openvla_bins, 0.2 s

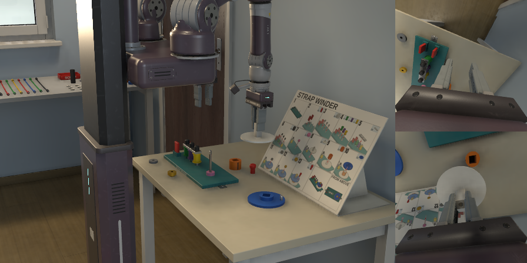R 202 -18 1785, 0 96 28, -42 -25 87, 19. L 21 -108 1991, 0 96 28, 81 -16 56, 37. Base. Camera 629, 0 -96 -28

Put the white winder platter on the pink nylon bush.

129 128 129 128 128 128 1 130 128 129 128 128 128 100 115 128 128
